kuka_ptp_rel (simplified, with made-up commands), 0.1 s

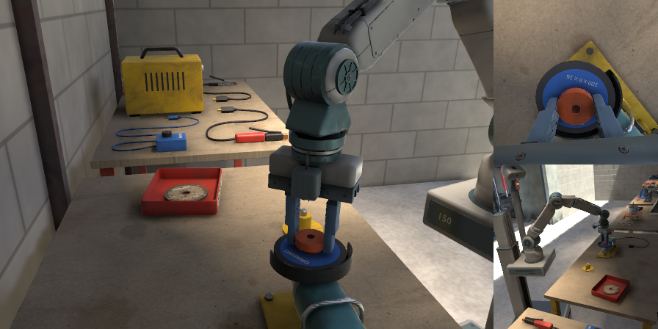R joints 8 35 22 86 -14 62 -21, 621 70 120, 1 0 -100, -62 79 0, 40. Torso joints 450. Camera 918 487 424, -40 -84 -36, -90 43 -1

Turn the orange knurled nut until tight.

PTP_REL {A1 -1.75, A2 -0.30, A3 -2.73, A4 0.11, A5 1.82, A6 -0.38, A7 10.46}
GRIP(0.4)
